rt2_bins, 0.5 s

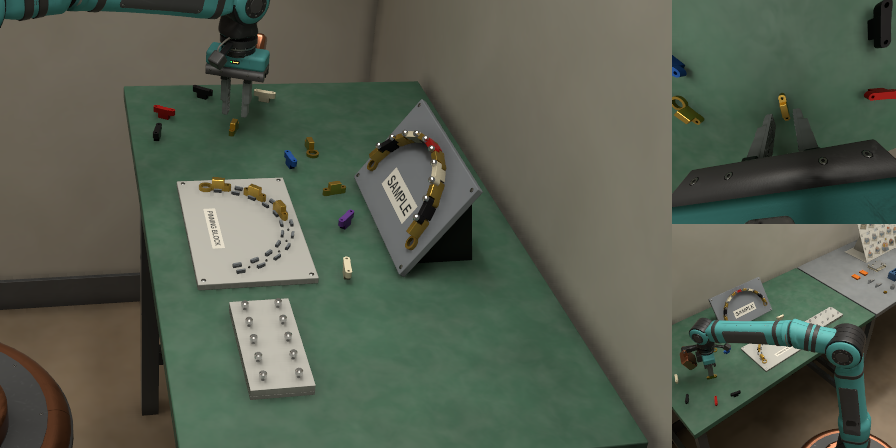R 517 474 49, 0 0 -100, -99 11 0, 26. Camera 738 -1435 1027, 0 84 -54, 99 6 9

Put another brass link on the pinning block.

0 127 127 122 128 128 128 194
